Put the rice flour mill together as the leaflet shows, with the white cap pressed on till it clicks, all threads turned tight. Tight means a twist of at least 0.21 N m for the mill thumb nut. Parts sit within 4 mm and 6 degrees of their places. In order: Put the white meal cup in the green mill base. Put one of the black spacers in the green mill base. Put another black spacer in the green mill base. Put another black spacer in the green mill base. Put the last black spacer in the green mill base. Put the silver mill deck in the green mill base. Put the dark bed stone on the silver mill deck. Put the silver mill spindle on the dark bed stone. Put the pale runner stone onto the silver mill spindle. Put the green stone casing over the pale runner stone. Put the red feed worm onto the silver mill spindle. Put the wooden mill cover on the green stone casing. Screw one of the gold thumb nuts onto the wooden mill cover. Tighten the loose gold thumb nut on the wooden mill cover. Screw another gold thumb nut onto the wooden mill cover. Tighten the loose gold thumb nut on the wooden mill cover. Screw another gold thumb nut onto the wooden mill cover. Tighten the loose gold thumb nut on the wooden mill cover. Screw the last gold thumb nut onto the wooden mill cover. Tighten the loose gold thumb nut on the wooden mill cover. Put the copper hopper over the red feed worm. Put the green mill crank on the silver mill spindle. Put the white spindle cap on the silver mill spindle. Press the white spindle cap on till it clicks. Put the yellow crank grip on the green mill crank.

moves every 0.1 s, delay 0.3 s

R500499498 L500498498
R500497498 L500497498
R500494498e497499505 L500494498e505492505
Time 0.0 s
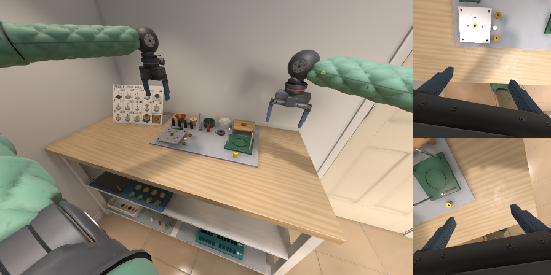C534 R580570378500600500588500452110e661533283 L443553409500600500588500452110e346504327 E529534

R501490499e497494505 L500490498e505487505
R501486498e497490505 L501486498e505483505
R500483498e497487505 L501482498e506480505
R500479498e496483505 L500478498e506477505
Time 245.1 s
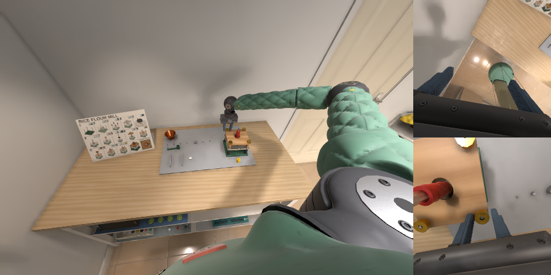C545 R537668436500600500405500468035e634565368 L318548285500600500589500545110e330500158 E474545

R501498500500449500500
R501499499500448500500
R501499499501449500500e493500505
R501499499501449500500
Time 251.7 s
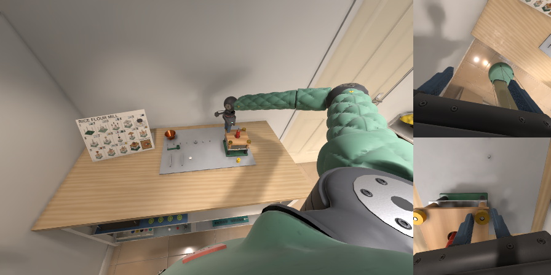C545 R537668436500600500453500588035e634567367 L318548285500600500589500545110e330500158 E474545

R501498499500449500500
R501498499500448500500e493500505
R501499499500449500500
R501499499500448501500
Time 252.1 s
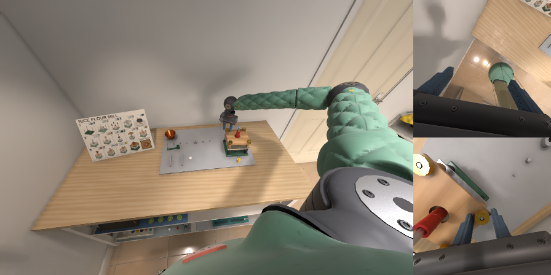C545 R537667436500600500404500529035e634566368 L318548285500600500589500545110e331500158 E474545

R501499499500448501500e495499504
R501498499500448500500
R501498499500448500500
R501499499500449500500e493499505
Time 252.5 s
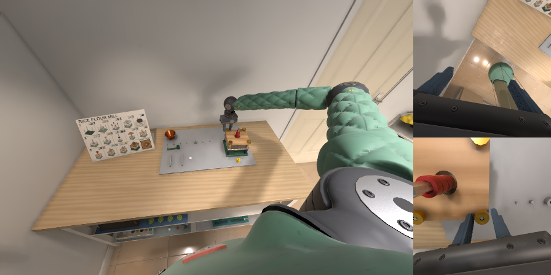C545 R537668436500600500412500453035e634565368 L318548285500600500589500545110e331500158 E474545

R501499500500448500500
R500498500501449500500
R501499499500448500500
R501499499500449500500e492499506
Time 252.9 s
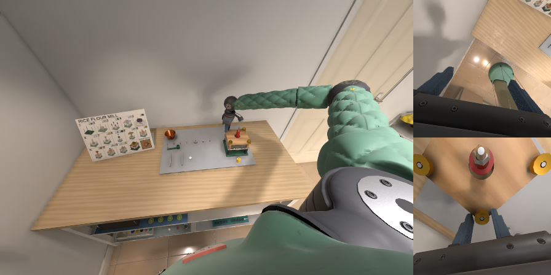C545 R537668436500600500471500404035e633564368 L318548285500600500589500545110e331500158 E474545

R501499499500448500500
R501498499500449500500
R501498500500449500500
R501499499500450500500e493500505
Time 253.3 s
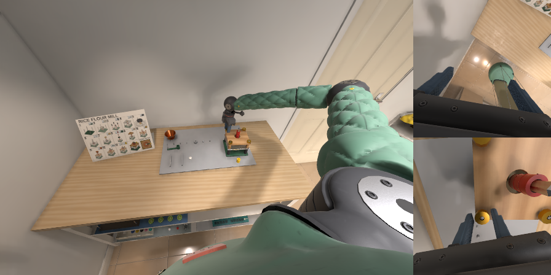C545 R537668436500600500547500412035e633563368 L318548285500600500589500545110e331500158 E474545

R500499499500448500500
R500498499500447500500
R501499499500448500500e493500505
R501499499500449500500
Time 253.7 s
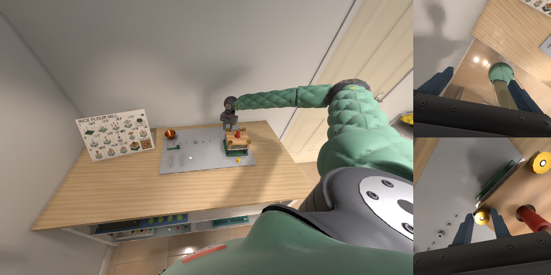C545 R537668436500600500596500470035e633563368 L318548285500600500589500545110e331500158 E474545

R500498500500452500500
R501499499500470500500
R501499499500490500500
hold
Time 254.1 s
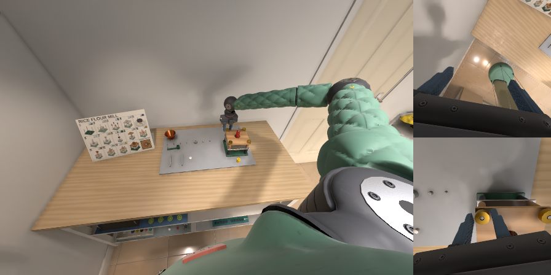C545 R537668436500600500589500546035e633563368 L318548285500600500589500545110e331500158 E474545

R500498499500500500465
hold
hold
R501499499
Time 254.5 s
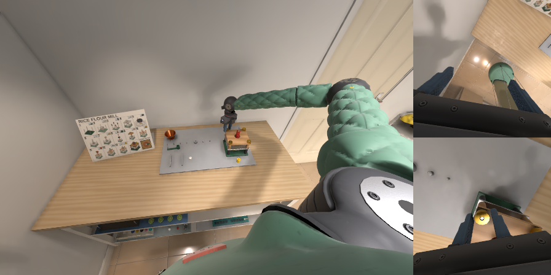C545 R537668436500600500579500561035e633563368 L318548285500600500589500545110e331500158 E474545

R501499499500504500500e493500505
R501499499500523500500e493500505
R501499499500544500500
R501499499500553500500
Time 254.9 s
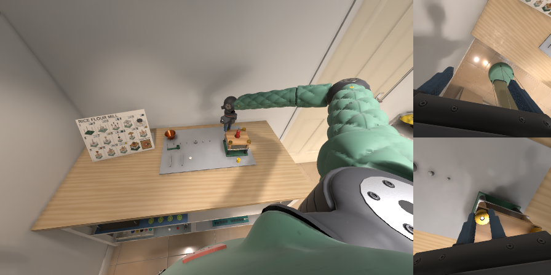C545 R537667436500600500579500561025e633562369 L318548285500600500589500545110e331500158 E474545

R501499499500555500500e494503504
R501499499500556500500
R501499499500555500500
R501499499500555500500e493502505
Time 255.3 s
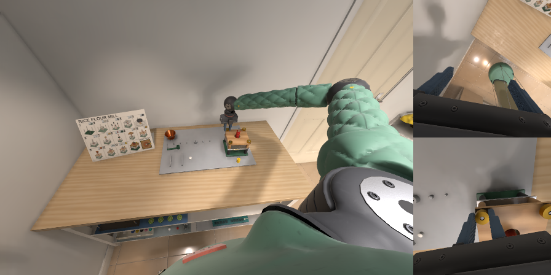C545 R537668436500600500600500500025e633563368 L318548285500600500589500545110e331500158 E474545

R501499499500555500500
R501499499500555500500
R500499499500554500500e494503504
R500499499500554500500
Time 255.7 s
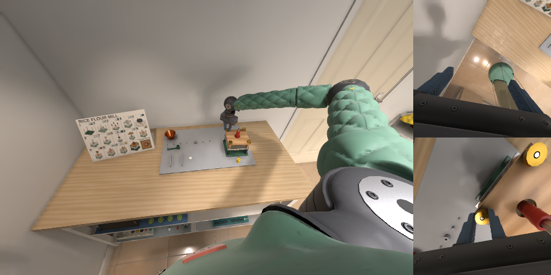C545 R537667436500600500567500426025e633563368 L318548285500600500589500545110e331500158 E474545

R500499499500555500500
R500499499500555500500e494504504
R500499499500555500500
R500499499500554500500
